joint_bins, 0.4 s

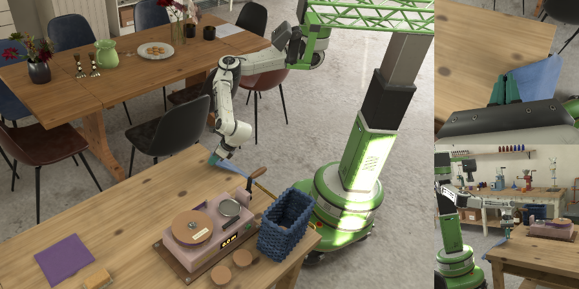R joints -10 83 -103 86 -122 90 117, 732 373 913, 46 -15 -87, -30 -95 1, 7. Torso joints 468. Camera 712 1565 1966, 0 -78 -63, -100 -5 5

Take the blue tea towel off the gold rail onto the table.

126 122 138 91 125 81 79 15 128
